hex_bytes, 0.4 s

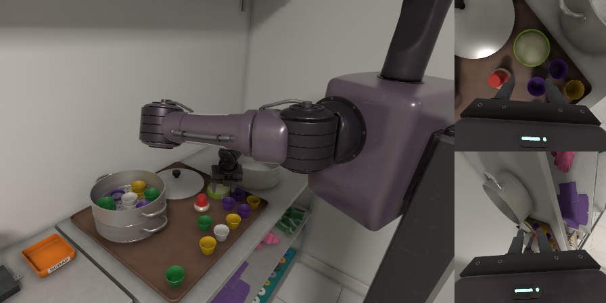R 408 525 932, -83 53 20, 29 70 -66, 28. L 21 590 844, -7 94 33, 98 2 17, 63. Base. Camera 676, 3 45 89, 100 -6 0

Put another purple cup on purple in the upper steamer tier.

800800800800800800BFA7448FC8BB7C87F78376C6800800800
